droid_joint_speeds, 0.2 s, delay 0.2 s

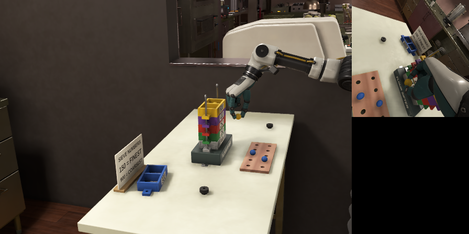R joints 19 51 85 74 -76 -41, 482 -466 934, 1 1 -100, 80 60 1, 7, tips 15 31 125, 15 63 125, 7 44 64, -10 41 57, -22 40 52. Torso joints 394. Base. Camera 340 911 1375, 25 -92 -31, -97 -25 -5

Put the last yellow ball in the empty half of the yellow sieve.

[0.95, -0.42, -0.83, -0.57, -0.39, -0.36, 1.00, 0.000, 0.000, 0.000, 0.000, 0.000, 0.000, 0.000, 0.000, 0.000, 0.000, 0.000, 0.000, 0.000, 0.000, 0.000, 0.000, 0.000, 0.000, 0.00]
